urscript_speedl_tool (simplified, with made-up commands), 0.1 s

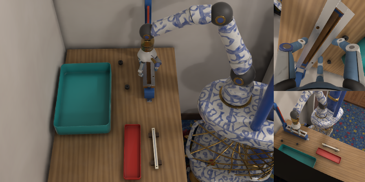R 25 1354 1146, -1 100 0, -100 -1 0, 72, tips 0 -43 148, 36 25 147, -37 25 147. Camera 1448, -1 80 60, 100 2 0

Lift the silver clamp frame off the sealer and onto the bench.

speedl(in_tool([0.037, 0.086, -0.131, 0.00, 0.00, 0.00]), a=5)
rq_move(153)
set_thumb([0.000, 0.000, 0.000])
set_index([0.000, 0.000, 0.000])
set_middle([0.000, 0.000, 0.000])
